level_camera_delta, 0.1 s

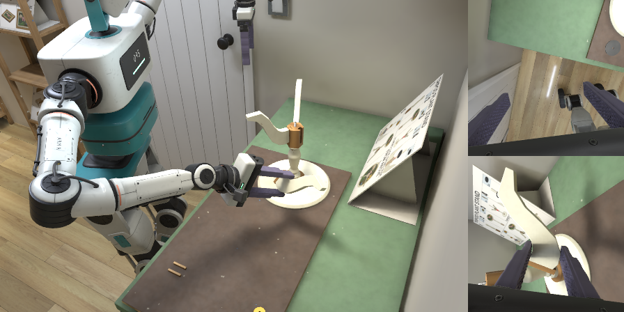R 81 695 742, 79 49 37, -44 87 -22, 48. L 10 554 1279, 0 100 0, -14 0 -99, 128. Base. Camera 1652, -5 62 78, 100 8 0

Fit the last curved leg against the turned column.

R519481520502490486490 L500500500 B500500500
